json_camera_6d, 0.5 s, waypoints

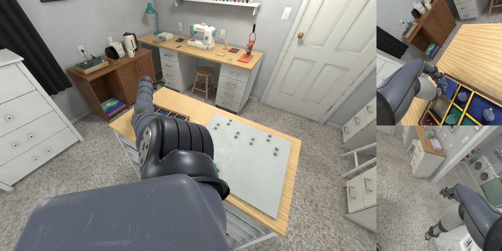R 459 250 104, 0 69 72, 98 -13 13, 96, tips 15 -12 123, 21 106 124, 4 106 125, -13 107 122, -28 104 102. L -256 -158 986, 0 69 72, 47 64 -61, 8, tips 15 -35 124, 25 -58 126, 7 -58 125, -10 -43 56, -22 -42 51. Base. Head 79 46. Camera 1541, 0 -69 -72
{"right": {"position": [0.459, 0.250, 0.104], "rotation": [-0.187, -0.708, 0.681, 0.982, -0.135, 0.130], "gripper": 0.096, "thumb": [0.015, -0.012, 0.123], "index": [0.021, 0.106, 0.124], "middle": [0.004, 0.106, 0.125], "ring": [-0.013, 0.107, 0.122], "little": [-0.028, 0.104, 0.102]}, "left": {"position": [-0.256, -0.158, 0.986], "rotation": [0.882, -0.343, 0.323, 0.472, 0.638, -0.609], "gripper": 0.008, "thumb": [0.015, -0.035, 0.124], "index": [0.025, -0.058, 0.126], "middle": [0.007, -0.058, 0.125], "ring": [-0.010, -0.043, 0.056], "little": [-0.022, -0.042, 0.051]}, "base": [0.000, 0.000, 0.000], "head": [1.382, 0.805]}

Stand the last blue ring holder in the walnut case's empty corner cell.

{"right": {"position": [0.459, 0.250, 0.104], "rotation": [-0.187, -0.708, 0.681, 0.982, -0.135, 0.130], "gripper": 0.096, "thumb": [0.015, -0.012, 0.123], "index": [0.021, 0.106, 0.124], "middle": [0.004, 0.106, 0.125], "ring": [-0.013, 0.107, 0.122], "little": [-0.028, 0.104, 0.102]}, "left": {"position": [-0.256, -0.151, 0.990], "rotation": [0.874, -0.349, 0.339, 0.487, 0.648, -0.586], "gripper": 0.000, "thumb": [0.018, -0.047, 0.120], "index": [0.023, -0.050, 0.124], "middle": [0.006, -0.053, 0.123], "ring": [-0.010, -0.043, 0.055], "little": [-0.021, -0.041, 0.052]}, "base": [0.000, 0.000, 0.000], "head": [1.381, 0.806]}
